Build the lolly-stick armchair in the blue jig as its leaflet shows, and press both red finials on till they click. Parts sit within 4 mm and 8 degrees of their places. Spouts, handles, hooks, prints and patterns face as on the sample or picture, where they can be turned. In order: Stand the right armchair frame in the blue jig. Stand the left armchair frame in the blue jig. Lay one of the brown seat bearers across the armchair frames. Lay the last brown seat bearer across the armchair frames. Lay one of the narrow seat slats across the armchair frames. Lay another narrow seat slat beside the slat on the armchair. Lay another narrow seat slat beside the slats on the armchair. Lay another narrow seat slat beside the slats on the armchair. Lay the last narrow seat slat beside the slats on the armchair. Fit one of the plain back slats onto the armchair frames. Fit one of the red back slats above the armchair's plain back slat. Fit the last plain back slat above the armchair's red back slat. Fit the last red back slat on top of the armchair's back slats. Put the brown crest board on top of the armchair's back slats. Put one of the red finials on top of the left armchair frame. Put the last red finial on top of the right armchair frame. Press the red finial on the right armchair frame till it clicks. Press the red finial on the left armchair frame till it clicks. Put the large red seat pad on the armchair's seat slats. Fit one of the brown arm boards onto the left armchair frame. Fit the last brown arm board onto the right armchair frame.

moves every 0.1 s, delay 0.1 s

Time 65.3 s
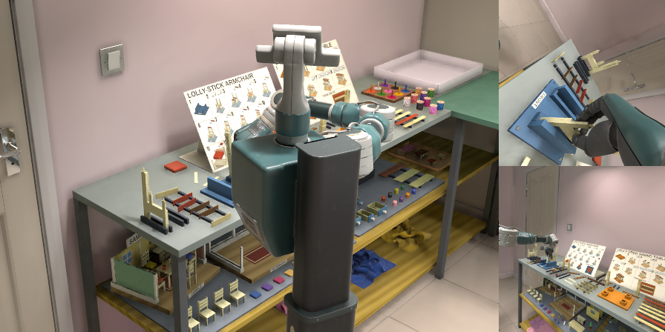C526 R498740749467591527430496429004t516536625i524557625m506555625r490543556l478541551e589688703

R500494496504500502500
R501495496505500503500t501512496i499495498m500492496
R502497496506499504500
R502500496506499504500
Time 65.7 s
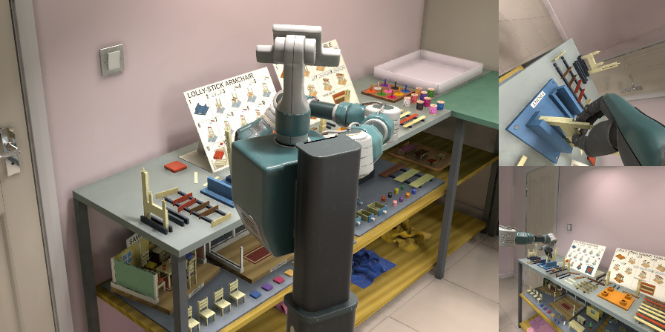C526 R499738749464587532430497429004t516536625i524557625m506554625r490543556l478541551e592688702

R503503496506499504500
R503505496504500504500
R502504497502501504500
R502505497500501503500
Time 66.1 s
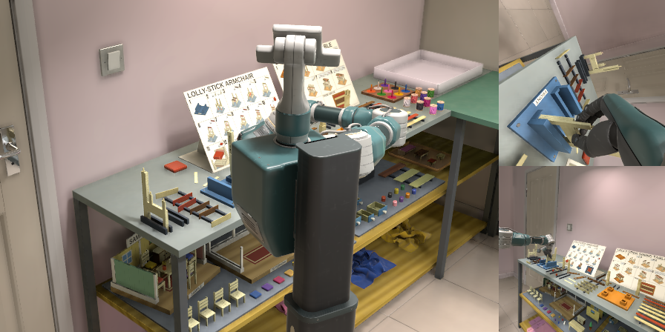C526 R500739748458583538431498428004t516536625i524557625m507554625r490543556l478541551e597689699

R502505497500501502500
R501506497
R501507498500500500500
R500499499500500500500
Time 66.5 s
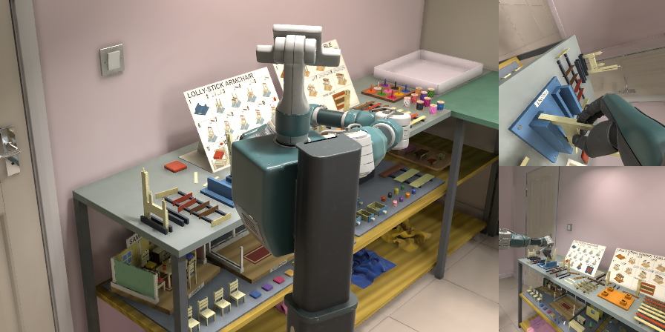C526 R500740747456581539430496429004t515536625i524556625m507554625r490543556l478541551e599691698

hold
R500499499
hold
hold
hold
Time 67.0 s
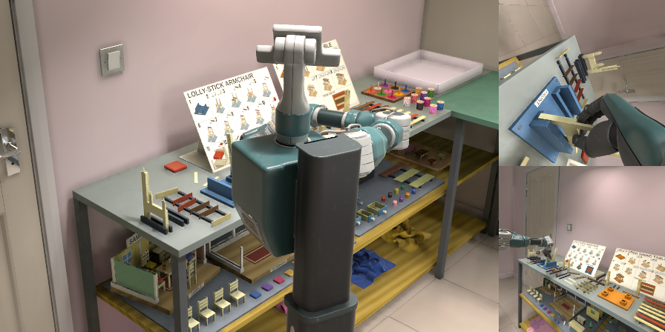C526 R500740747456581539430496429004t515536625i524556625m507554625r490543556l478541551e599691698

R500499498t501509497i499497499m499495497
Rt500503499i500499500m500498499
R500500498t500499500i500501500m500501500
Rt500499500i500501500m500502500
Rt500498500i500502500m500502500
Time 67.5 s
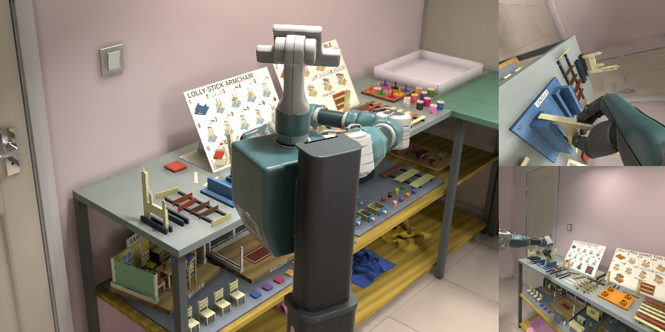C526 R500740747456581539430496429006t515535625i524558625m507555625r490543556l478541551e599691698

Rt500497500i500502500m500503500
Rt500494500i500506500m500507500r500499502l500499501
Rt500494500i500506500m500508500r500500504l500499503
Rr500499503l501497504
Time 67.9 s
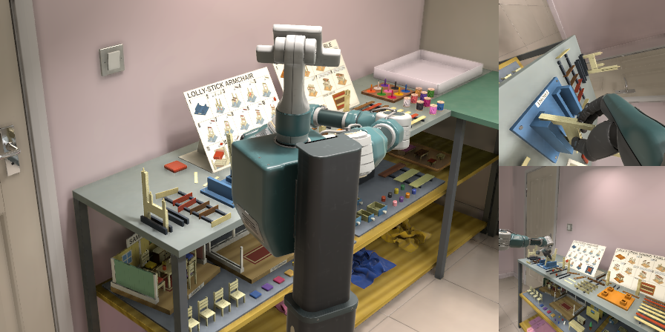C526 R500741747456581539430496429016t515530625i524562625m507561625r490542557l478541551e599691698

Rt500499499r500498506l501499505
Rr500498505
Rr500499505l500500502
Rr500500502l500500502
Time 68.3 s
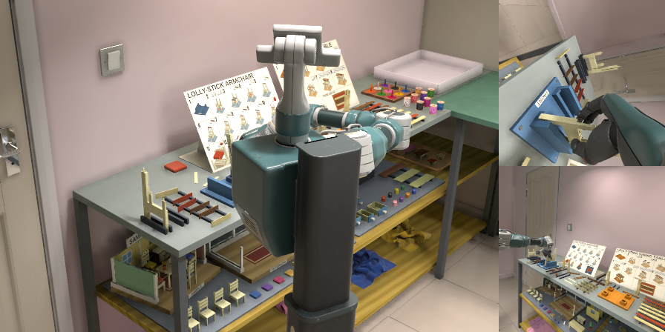C526 R500741747456581539430496429021t515528624i524565625m507565625r490540564l479539557e599691698

Rr500500502
Rl500500502
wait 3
R499500499497499495500
R498501500493499491500
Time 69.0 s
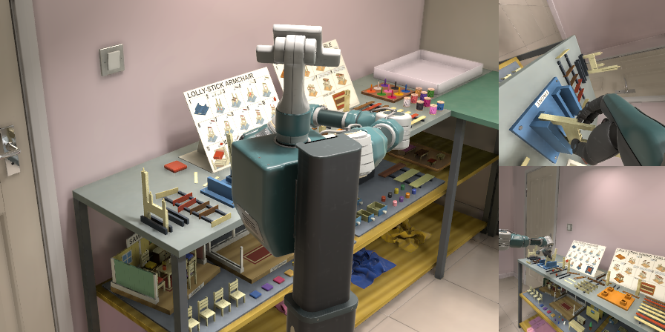C526 R500741747457582538430496429021t515528624i524565625m507565625r490540566l478539559e599691698

R497500500492499489500
R498501500492499489500
R498501500492499489500
R498500500492499490500
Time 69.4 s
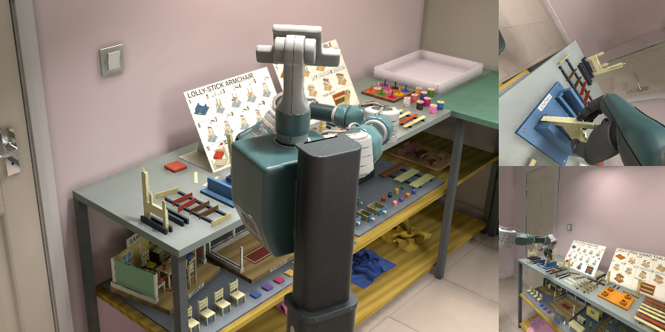C526 R500742747470591527431498428021t515528624i524565625m507565625r490540566l478539559e592689702

R498501499492499489500
R498501500492499490500
R498500499495500494500
R499499499
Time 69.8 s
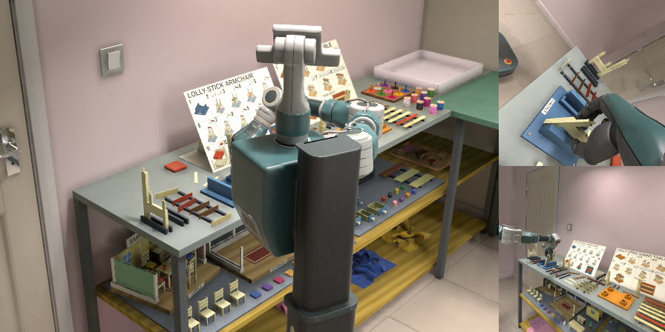C526 R500743747483597516431499427021t515528624i524565625m507565625r490540566l478539559e582687705

hold
hold
Rt500502500i500498500m500498500
R499500499501499500500t500504500i500495500m500496500
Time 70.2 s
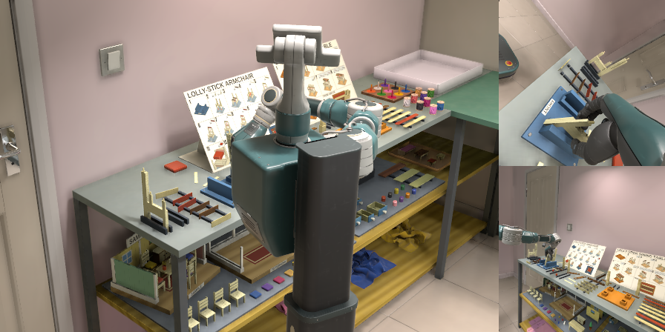C526 R500743747483597515431500427021t515528624i524565625m507565625r490540566l478539559e581687706

hold
Rt500503500i500495500m500496500
Rt500503500i500495500m500496500
Rt500503500i500495500m500496500
